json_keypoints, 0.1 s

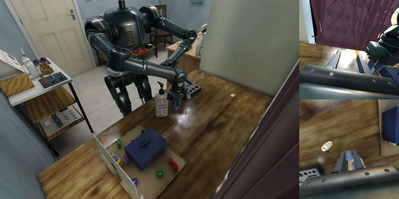R 522 -112 135, 0 -2 -100, -16 -99 2, 23. L 507 17 213, 97 -20 -14, -21 -98 0, 49. Base. Camera 854 -678 744, -53 55 -65, 75 66 -5
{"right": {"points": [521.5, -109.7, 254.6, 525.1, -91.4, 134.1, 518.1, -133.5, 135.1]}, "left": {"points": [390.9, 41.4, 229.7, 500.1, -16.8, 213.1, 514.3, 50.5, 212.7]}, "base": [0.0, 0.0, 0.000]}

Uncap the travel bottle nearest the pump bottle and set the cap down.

{"right": {"points": [523.1, -120.2, 249.5, 532.0, -107.0, 129.1, 512.1, -138.3, 129.9]}, "left": {"points": [370.6, 91.3, 208.9, 482.7, 38.8, 192.9, 493.4, 106.8, 192.5]}}
